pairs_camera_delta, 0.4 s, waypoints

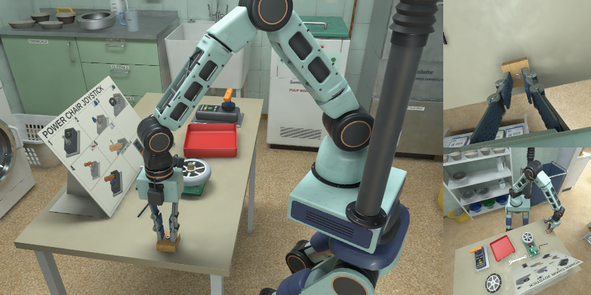R -139 215 937, 1 86 51, 99 7 -14, 21. Base. Camera 712, -2 -85 -52

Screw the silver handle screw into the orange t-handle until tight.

position x=+0 y=+0 z=+0 grip=-10 | base forward=+0 left=+0 turn_left=+0.0
